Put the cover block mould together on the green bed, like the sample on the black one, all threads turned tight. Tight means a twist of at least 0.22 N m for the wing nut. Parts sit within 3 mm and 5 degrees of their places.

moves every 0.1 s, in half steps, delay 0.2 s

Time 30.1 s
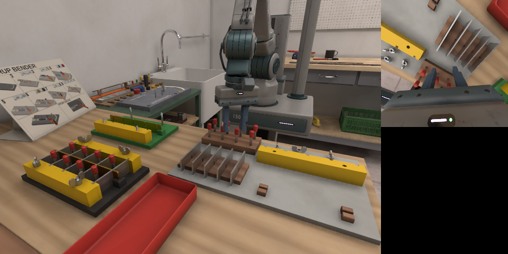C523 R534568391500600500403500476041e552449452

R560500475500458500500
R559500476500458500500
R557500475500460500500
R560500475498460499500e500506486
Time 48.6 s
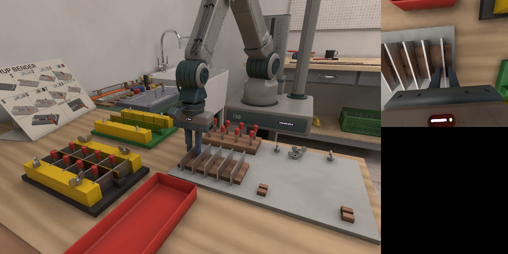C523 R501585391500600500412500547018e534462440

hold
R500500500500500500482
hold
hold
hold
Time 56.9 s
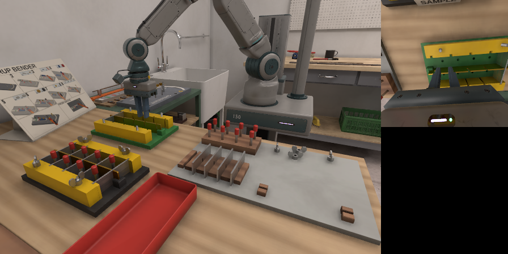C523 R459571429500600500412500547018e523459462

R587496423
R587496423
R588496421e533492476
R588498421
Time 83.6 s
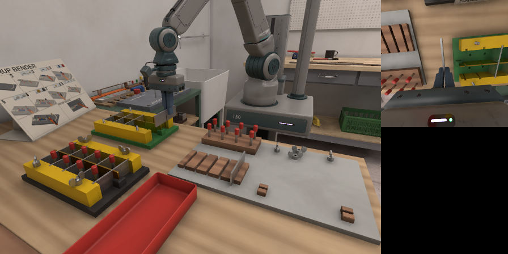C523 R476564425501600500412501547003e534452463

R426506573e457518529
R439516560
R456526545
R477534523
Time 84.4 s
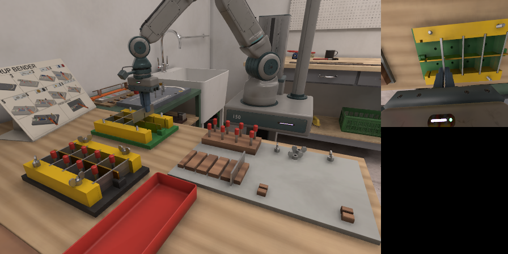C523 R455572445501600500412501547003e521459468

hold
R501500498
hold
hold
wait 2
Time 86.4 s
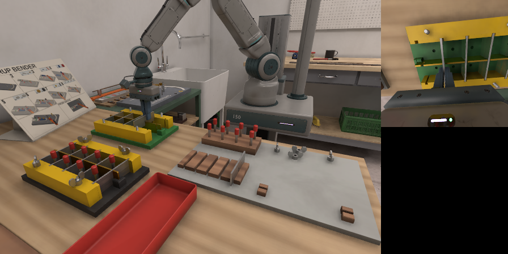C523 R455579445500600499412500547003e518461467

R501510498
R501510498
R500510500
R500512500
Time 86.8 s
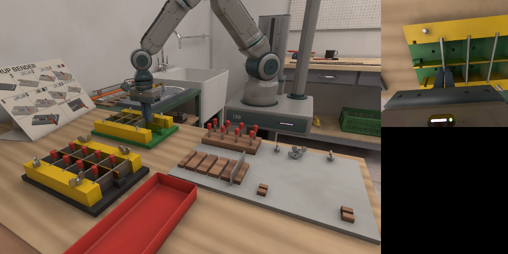C523 R455581445500600499412500547003e517462466

R500512500
R500512500
R500508500
hold
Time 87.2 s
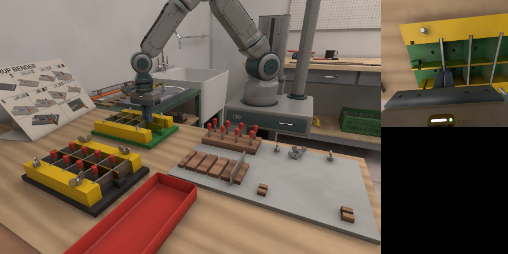C523 R455584445500600499412500547003e515464466

hold
R502502501500500500515
hold
hold
hold
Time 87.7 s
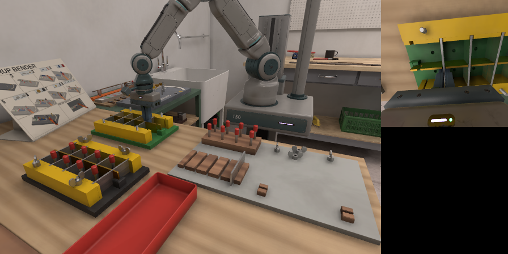C523 R455584445500600499412500547018e515464466

R498490499
R498476499
R506460494
R516448487
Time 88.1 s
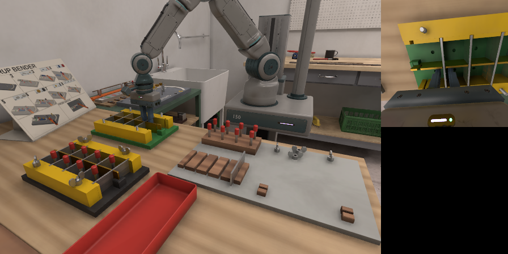C523 R455582445500600499412500547018e516463466

R535450468
R558464445
R574480427
R581488421
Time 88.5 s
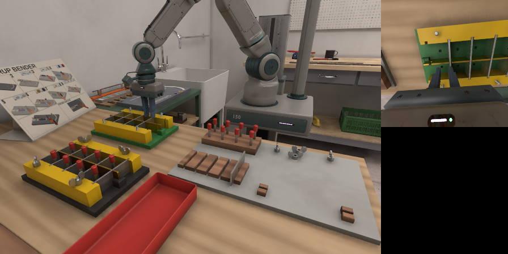C523 R464573437500600499412500547018e524457465

R582494422
R582496422
R583498421
R583496421
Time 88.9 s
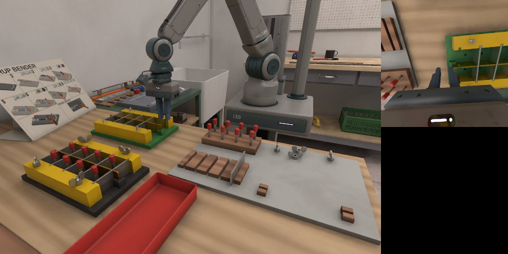C523 R479571423500600499412500547018e534453460

R583496421
R583496421
R583498421
R583498421
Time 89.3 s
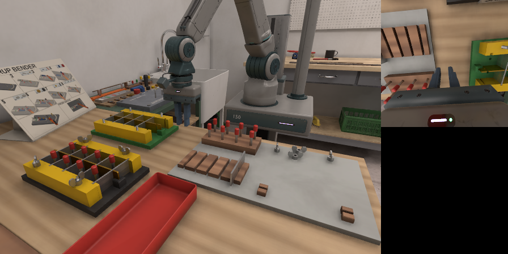C523 R497571407500600500412500547018e541452454

R582496420
R582496420
R582498422
R582500422
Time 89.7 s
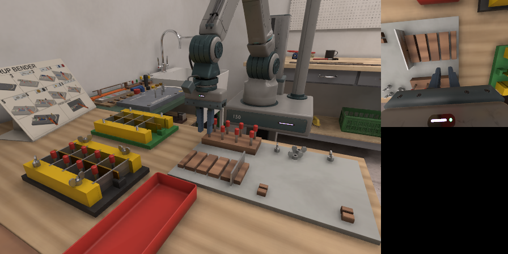C523 R514570391500600500412500547018e548452447

R576508428
R565518437500502500500
R545528458
R522534478
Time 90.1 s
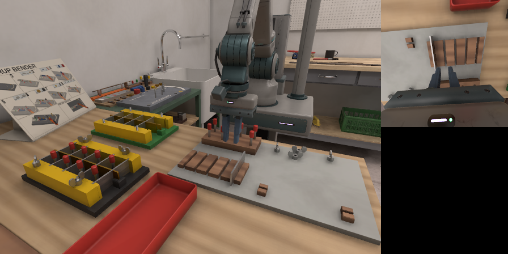C523 R530572377500600500412500547018e553455439

R505530496
R500518500
hold
hold
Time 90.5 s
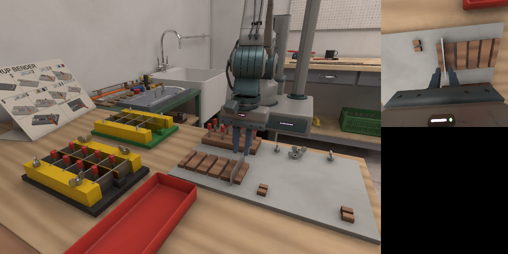C523 R533577374500600500412500548018e553458434

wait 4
R497514501
R497528501
R499538502
R500536500498498499500
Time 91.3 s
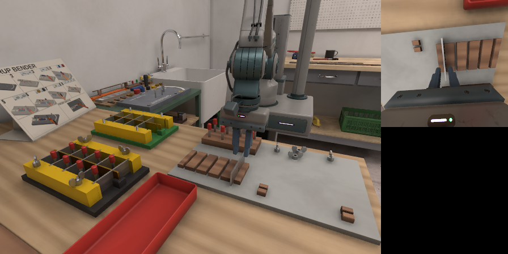C523 R532579374500600500412500548018e552459433

R500526500
hold
R500502500
hold
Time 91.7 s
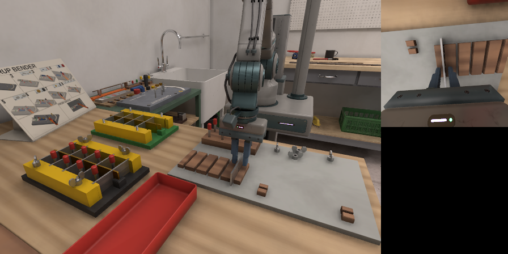C523 R532585374501600499412501547018e550461430

hold
R500500500500500500482
hold
hold
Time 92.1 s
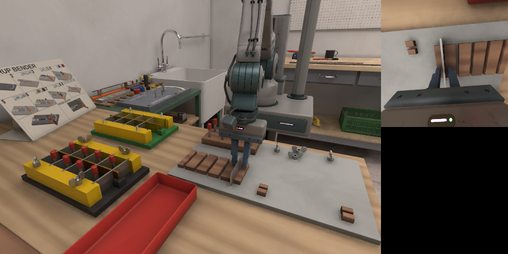C523 R532586374500600499412501547010e550461430

hold
R500490500
R500474500
R497446505
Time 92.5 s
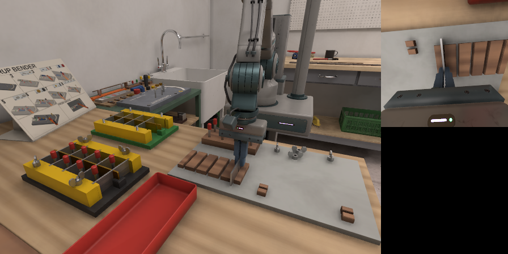C523 R532585374501600499412501547003e550461431

R491416511
R475408527
R454420549
R434448567
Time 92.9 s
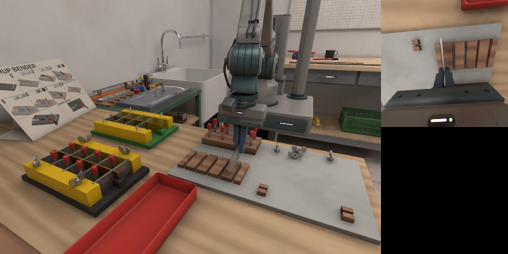C523 R530571376500600499412501547003e553454440

R423472576
R422490583
R418498585
R420500586
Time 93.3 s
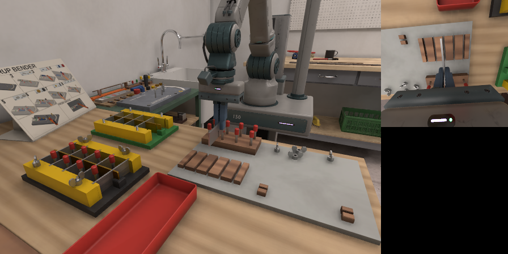C523 R515563391501600499412501547003e551450451

R418500585
R418498585
R418498585
R419498583
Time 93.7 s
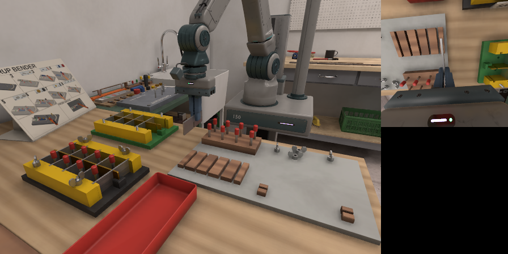C523 R498564408501600499412501547003e546449457

R419500583
R419500583
R421504584
R428512577502500501500
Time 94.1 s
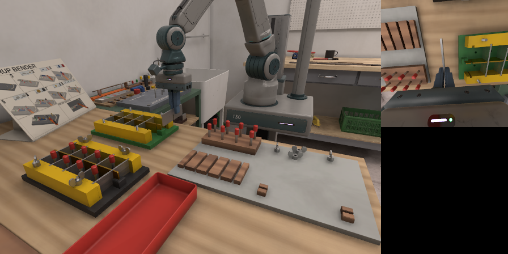C523 R481564425500600499412501547003e539450462

R439522563
R459532540
R480538520
R494534506
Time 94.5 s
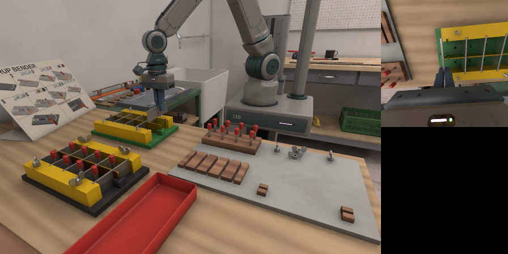C523 R468568438500600499412500547003e531453465

R501518498
R501504498
hold
hold
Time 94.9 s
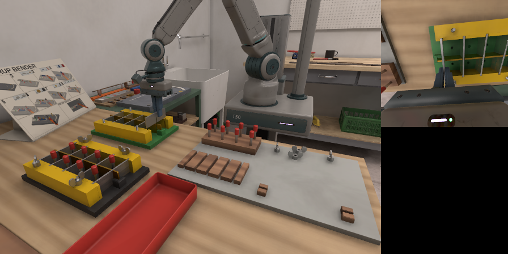C523 R468573438500600500412500547003e529455464

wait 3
R500500500
R500502500
R500504500
R500506500
R502508501
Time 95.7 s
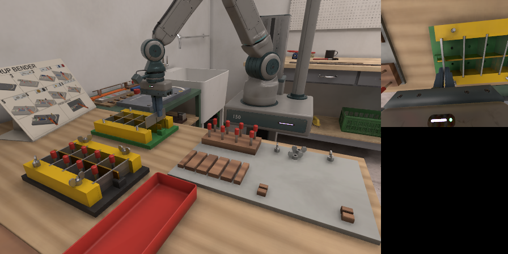C523 R468573438500600500412500547003e528455464

R502510501
R500510500
R500510500
R500512500
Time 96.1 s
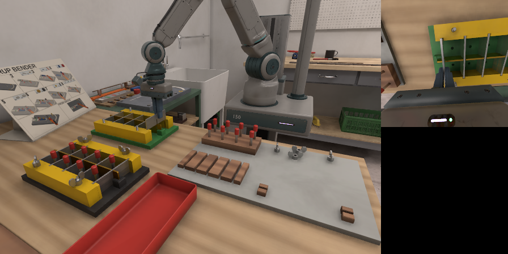C523 R468575439500600500412500547003e527456463

R500512500
R500512500
R500510500
R502510501
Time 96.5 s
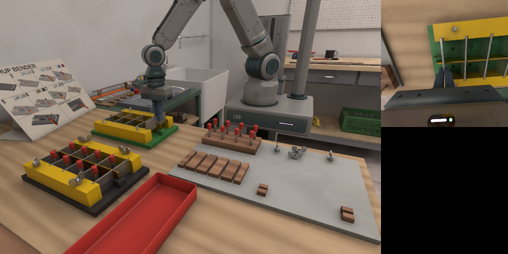C523 R468578438500600500412500547003e526457463

R500510500
R500512500
R500512500
R500512500
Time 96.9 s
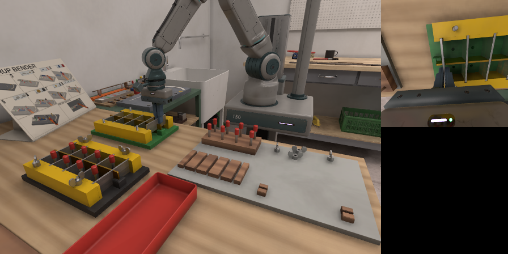C523 R468580439500600500412500547003e525458462

R500510500
R500510500
R500510500
R500510500
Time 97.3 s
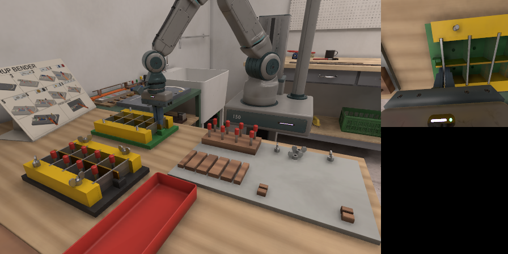C523 R468583439500600500412500547003e523459461

R500508500
hold
hold
hold
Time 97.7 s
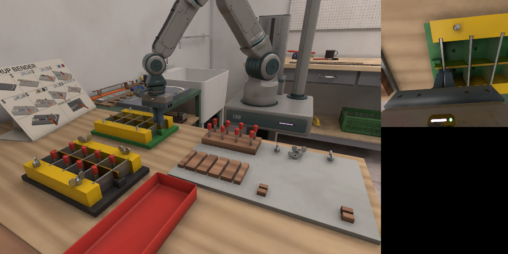C523 R468584439500600499412500547003e522460461

R501502498501500498524
hold
R500502500
hold
R502492501
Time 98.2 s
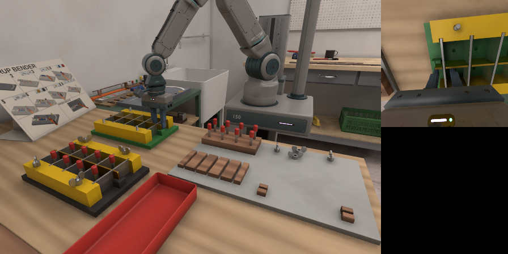C523 R468584438500600500412500547027e522460461

R502476501
R507452497
R520432492
R546432480
R576450468
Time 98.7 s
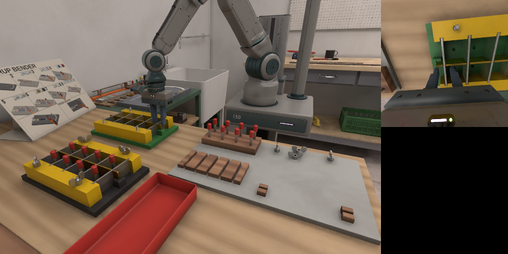C523 R469578438500600500412501547027e528456463

R598472459500498500500
R609488454
R610496453498498499500
R610500453498498499500
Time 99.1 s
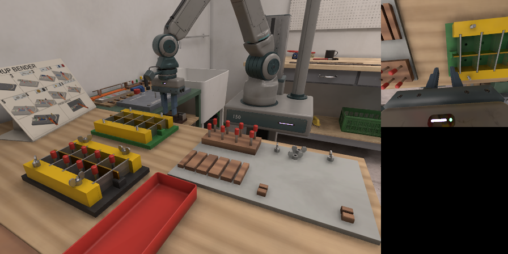C523 R485569432500600500411500546027e542448464

R609500454500498500500
R611500456500498500500
R610500453500496500500
R609500454
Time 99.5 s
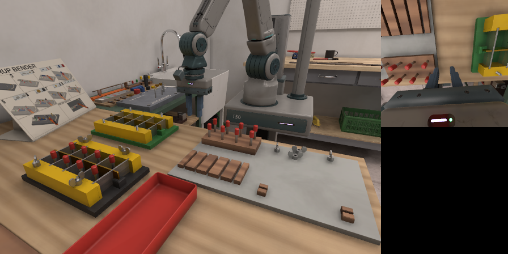C523 R508568423500600500411500545027e553445464

R610500453
R610500453499498497500
R610500453
R609500454500496500500
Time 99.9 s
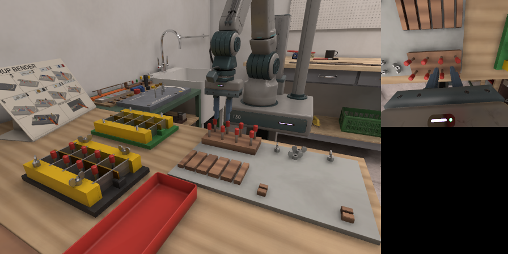C523 R531568413500600500410500544027e561443463

R609500454
R609500454
R609502454499498497500
R610502453
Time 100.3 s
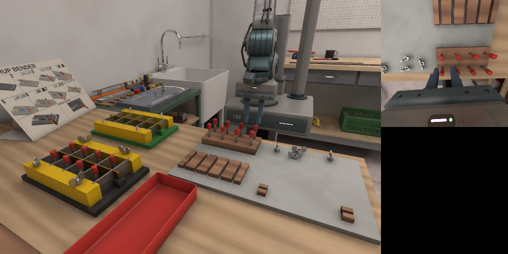C523 R553568404499600500409499542027e567443460

R610500453498498499500
R610500453500496500500
R609502454
R607510453
